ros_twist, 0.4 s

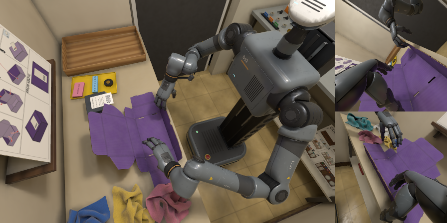R 446 -104 101, -16 0 -99, 84 53 -13, 70, tips 17 4 124, 27 90 125, 6 90 124, -16 90 121. L 585 145 120, 37 -33 -87, -6 93 -37, 96, tips 17 13 122, 29 -106 123, 6 -107 125, -18 -107 121. Base. Camera 617 345 857, -17 -46 -87, -96 29 4

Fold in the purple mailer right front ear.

right_twist: {linear: {x: -0.065, y: -0.113, z: 0.020}, angular: {x: 0.08, y: 0.15, z: 0.58}}
right_gripper: {position: 0.070}
right_thumb: {thumb_x: 0.000, thumb_y: 0.000, thumb_z: 0.000}
right_index: {index_x: 0.000, index_y: 0.000, index_z: 0.000}
right_middle: {middle_x: 0.000, middle_y: 0.000, middle_z: 0.000}
right_ring: {ring_x: 0.000, ring_y: 0.000, ring_z: 0.000}
left_twist: {linear: {x: -0.112, y: -0.167, z: -0.034}, angular: {x: 0.51, y: 0.45, z: 0.03}}
left_gripper: {position: 0.096}
left_thumb: {thumb_x: 0.000, thumb_y: 0.000, thumb_z: 0.000}
left_index: {index_x: 0.000, index_y: 0.000, index_z: 0.000}
left_middle: {middle_x: 0.000, middle_y: 0.000, middle_z: 0.000}
left_ring: {ring_x: 0.000, ring_y: 0.000, ring_z: 0.000}
cmd_vel: {linear: {x: 0.000, y: 0.000}, angular: {z: 0.000}}
